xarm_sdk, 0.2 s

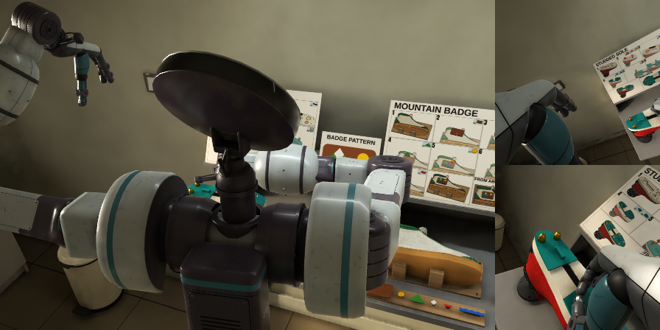R 579 229 211, 1 0 -100, 94 34 1, 3, tips 24 41 133, 27 73 135, 9 55 79. L 454 521 681, 0 0 -100, -100 0 0, 119, tips 21 14 152, 30 -130 154, 6 -130 154. Base. Camera -634 -244 1216, 79 26 -56, 24 -96 -10
right.set_servo_cartesian([578.6, 229.3, 210.7, 179.7, 0.0, 109.9])
right.set_gripper_position(21)
right.move_thumb(24.4, 40.8, 132.6)
right.move_index(27.2, 73.0, 135.3)
right.move_middle(8.9, 55.2, 78.8)
left.set_servo_cartesian([454.1, 521.3, 681.4, 180.0, -0.1, -90.0])
left.set_gripper_position(850)
left.move_thumb(21.4, 13.5, 151.9)
left.move_index(29.9, -129.6, 153.6)
left.move_middle(5.8, -130.1, 154.5)
base.move(0.0, 0.0, 0.0)

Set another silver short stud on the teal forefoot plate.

right.set_servo_cartesian([579.9, 230.0, 208.7, 179.7, 0.0, 110.0])
right.set_gripper_position(0)
right.move_thumb(25.0, 45.2, 131.2)
right.move_index(28.1, 67.1, 132.3)
right.move_middle(8.8, 54.7, 79.5)
left.set_servo_cartesian([453.9, 521.2, 681.8, 180.0, -0.1, -90.0])
